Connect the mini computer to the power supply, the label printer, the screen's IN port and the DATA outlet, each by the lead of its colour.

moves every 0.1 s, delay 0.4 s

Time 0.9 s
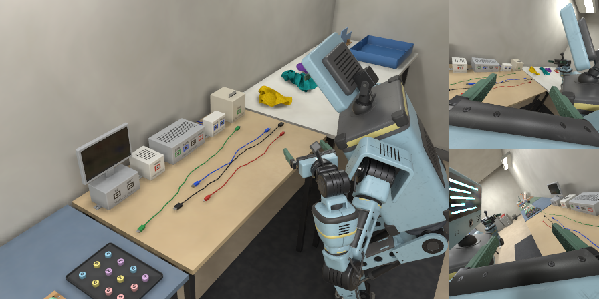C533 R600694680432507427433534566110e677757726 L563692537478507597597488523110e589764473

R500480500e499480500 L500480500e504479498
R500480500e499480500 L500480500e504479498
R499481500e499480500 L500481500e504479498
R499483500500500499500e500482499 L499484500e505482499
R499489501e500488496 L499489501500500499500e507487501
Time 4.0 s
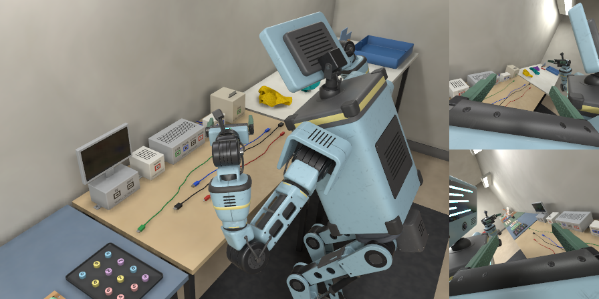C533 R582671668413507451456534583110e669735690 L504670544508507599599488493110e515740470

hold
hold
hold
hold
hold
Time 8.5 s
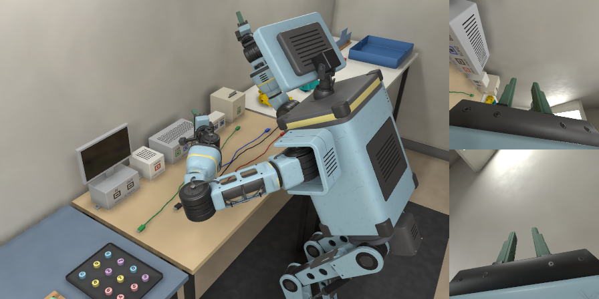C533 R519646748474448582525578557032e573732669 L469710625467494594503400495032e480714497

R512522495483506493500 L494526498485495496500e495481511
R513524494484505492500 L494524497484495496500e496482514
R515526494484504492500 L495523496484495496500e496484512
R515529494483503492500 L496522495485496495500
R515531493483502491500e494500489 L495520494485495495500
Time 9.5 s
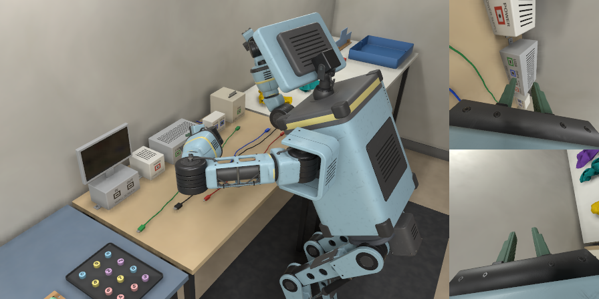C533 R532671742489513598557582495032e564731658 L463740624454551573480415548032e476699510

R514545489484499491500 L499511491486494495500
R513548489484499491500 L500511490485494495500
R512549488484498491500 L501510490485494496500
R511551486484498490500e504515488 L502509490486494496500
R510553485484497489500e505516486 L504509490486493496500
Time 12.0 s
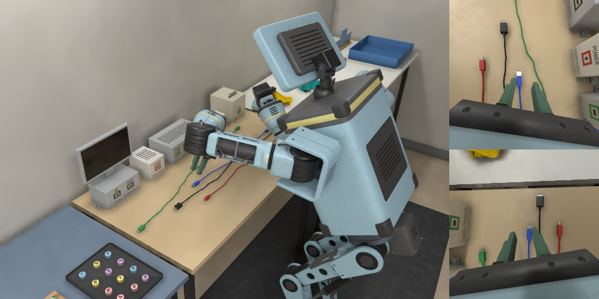C533 R554764712518589542592500461032e578759635 L472764603464589471437500577032e480691547

R502519498500512500500e506505502 L501519498500489500500
R502517500500507500500 L501517499500494500500
R500513500 L500512500
R500509499 L500508500
R500506499 L500505500
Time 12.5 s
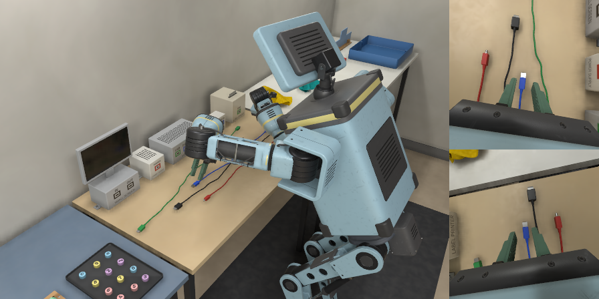C533 R554771710526589538583500444032e579760633 L472770601471589464423500564032e480696549

L500503500
hold
hold
R500500500500500500468 L500501500500500500468
R500501500
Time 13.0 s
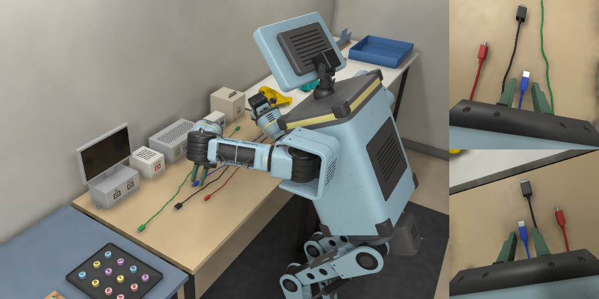C533 R555777710528589536579500439032e581761632 L472777601473589463419500559032e481700550

hold
hold
hold
hold
hold
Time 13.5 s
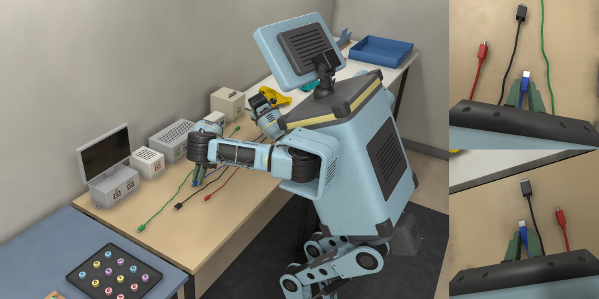C533 R555777710528589536579500439013e581761632 L472777601473589463419500559013e481700550

hold
R499495501500498500500 L500496500500502500500
R498489500500495500500 L500490501500504500500e499490499
R496483499501490501500 L500483504500510500500
R495481498500485500500 L500481507499515500500
R493482498500482500500 L501481509499518500500
R490484497500481500500 L501483511500518500500
R488485495500481500500 L501485514500518500500
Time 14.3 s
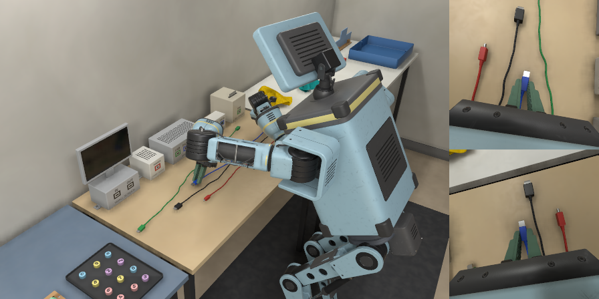C533 R554774710526589538582500443013e580761633 L472774601471589464422500563013e481699550

R487486494500482500500 L502487516500518499500
R485489494500482500500 L503489518500518500500
R483491493500481500500 L504491519500518500500e503490505
R482492493500481500500 L503493520500518500500
R481493493500481501500e503501504 L503494521500518500500
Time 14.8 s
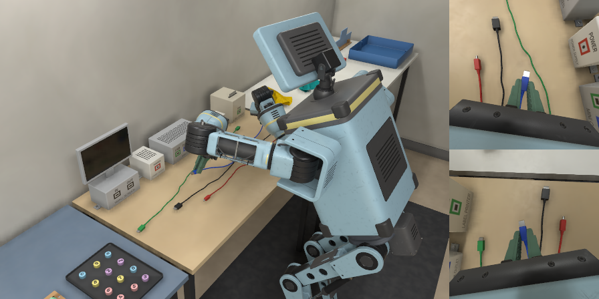C533 R549765708512589545596500474013e581762633 L473765607461589475447500585013e481692549

R480496493500481501500e506503510 L503496521500518500500
R480498493500481500500 L502497522500518500500
R480499493500482500500e504502508 L502499522500518499500
R479499493500482500500e507502513 L501500522500518499500
R480501494500481500500 L500501522500519500500
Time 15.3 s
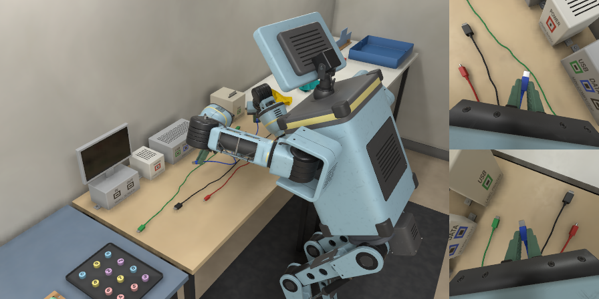C533 R541761704498589546600500505013e582762634 L474761616455589488475500597013e482688552

R480502495500481501500e507501513 L500502522500519500500
R479504496500481501500e510501520 L500504521500518500500
R480505497500481500500e513500526 L498505521500518500500
R480506498500481500500e513498528 L496506521500518500500
R480506499500481501500e513496528 L495507520500518500500
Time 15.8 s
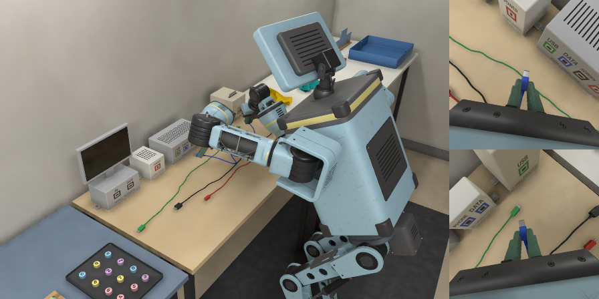C533 R529761701481589542591500542013e585763640 L475760630454589505512501599013e484688555

R481508501500481501500e512495527 L494509518500518500500
R482509503500482500500e510494524 L493509516500517500500
R485508504500487500500e506494518 L492509513500512500500
R489506504500493501500e503495511 L492507509501507500500
R494504502e502497505 L496504504
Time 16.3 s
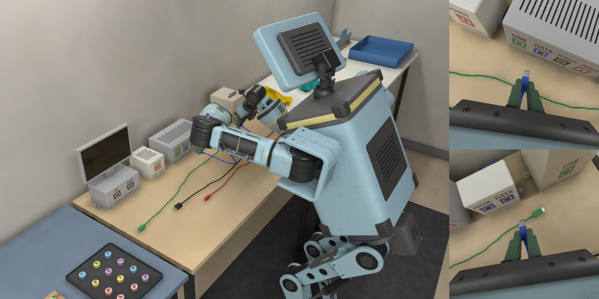C533 R519763700469589534573499568013e591762653 L473763640458589518541501591013e485691558

R498501501500499500500e500499502
L500500500
hold
hold
R497501503 L497499502500499499500
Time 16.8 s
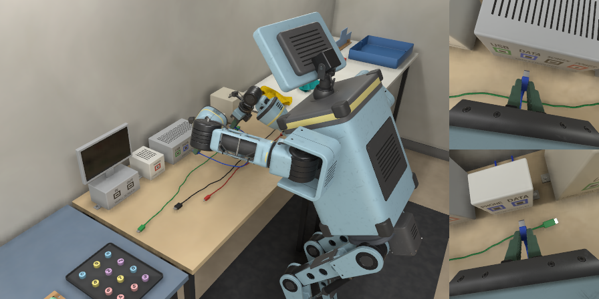C533 R512767701462588527558500581013e594759661 L470767646462589527558500581013e485694558

R493501507499501499500e497492509 L494499504
R489501510e497488515 L491499505500499499500
R488501511e498487516 L490499506500499499500
R489501509e498489513 L491499506
R491500507e497490510 L493500506
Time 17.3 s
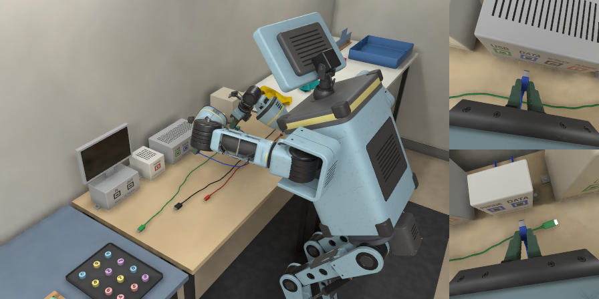C533 R512767702463589527558500581013e593759661 L469767646463589526557500582013e485694559

R492500505e497492507 L493500505
R492500506e497492507 L492500505
R491500506e497491507 L491501506501500501500
R490500506501500501500e497491507 L490500507
R488500508e496491506 L488500509
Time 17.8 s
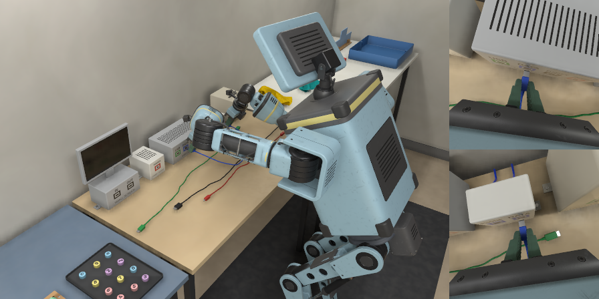C533 R506767707464589527559500581013e592753669 L464767649463589526557499582013e486696561

R487501508e495491506 L487500510
R487501508e498492506 L487500510502500502500
R489501507502500503500e501496505 L488500509
R489501507502500505500 L489500509503501504500
R489501507503500505500 L489500508
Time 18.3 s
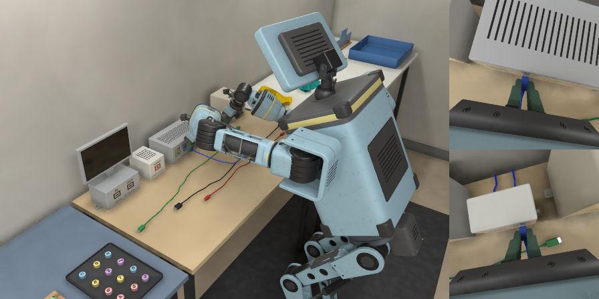C533 R503767710464589527559499580013e590748672 L461767651464590525556499583013e488697564

R492501504502500503500 L492500506
R495500502501500502500 L495500504501500501500
R498500500500500501500 L498500502501500500500
R499500499 L499500501500500499500
R499500499 L499499501
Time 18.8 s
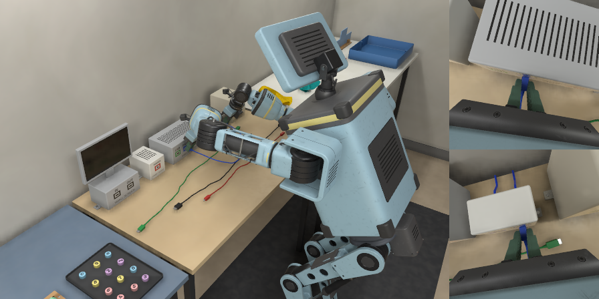C533 R503767710464589528560499580013e591747674 L461767651463589526556500583013e488698564

R499500499500499500500 L499500501
hold
hold
R499500499499500500515 L500500501501500500515
hold
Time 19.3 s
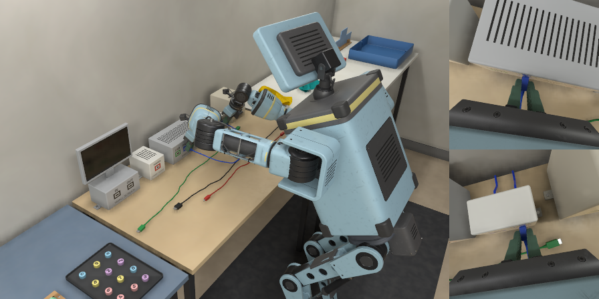C533 R503767710464589528559499580013e591747675 L461767651463589526557500582013e488697564

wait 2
R501500500 L500499499
R504496498500501500500 L502495496500499500500
R509490497500503500500e508499506 L505490492500497500500
R517485495500508500500e512498510 L510485484500492500500
R525483494500514500503 L513483475499486500503
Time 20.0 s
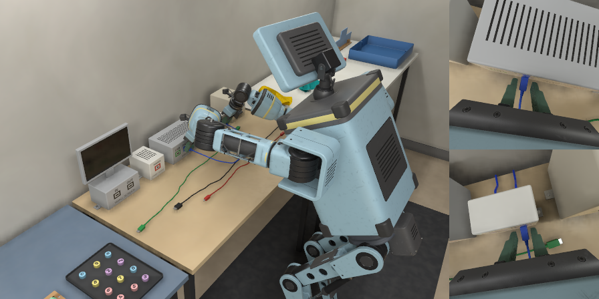C533 R503767709464589527559500581028e591747674 L461767651463589526557499582028e488697563

R531485494500518500500 L512483468499482500500e493481484
R533487496500519500500 L512486465500481500500e493482483
R535489497499519500500 L512490463500480500500e494485484
R535491497499519500500 L511492462499480500500
R535493497500519499500e515502505 L510493462499481500500
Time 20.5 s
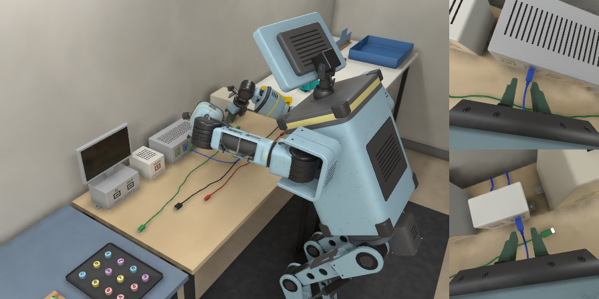C533 R510762707467589531568500573031e595747677 L465761645460589522547499588031e485692559

R534495496500519499500e526485527 L511495462500481499500
R535495496500519500500e535466543 L510495462500481500500
R538497498499519499500e537458543 L510496462499481500500
R538499498498519499500e533459535 L511499461499480500500
R537500497499519500500e529462526 L511500461500480500500
